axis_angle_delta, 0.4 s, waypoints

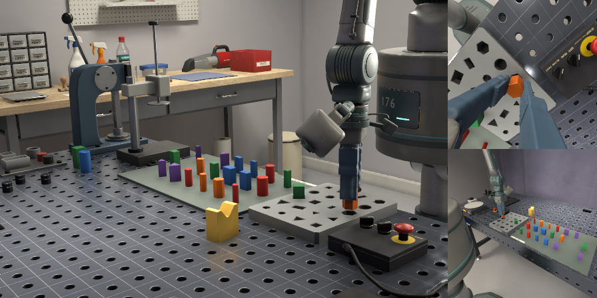R 480 228 69, 2 2 -100, 73 68 3, 25. Base. Camera 1148 1090 425, -41 -88 -24, -90 43 -4

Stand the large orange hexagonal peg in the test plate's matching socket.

position: 0.0 -0.2 0.0; gripper: 0.0
base: 0.0 0.0 0.0
